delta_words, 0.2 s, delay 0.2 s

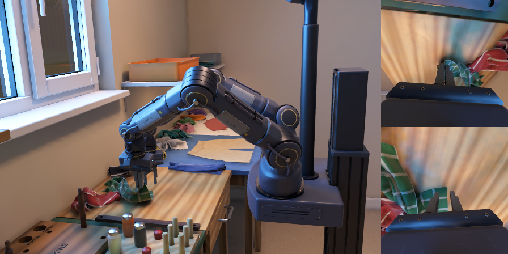R -181 546 1409, 0 100 0, 99 0 14, 28. L -198 491 1246, 0 96 27, -97 -7 24, 2. Base. Camera 1353, -1 23 97, 100 4 0

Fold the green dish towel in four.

R left 2 down 24 near 4 ccw 1 close 3 L right 0 open 3 B500500500
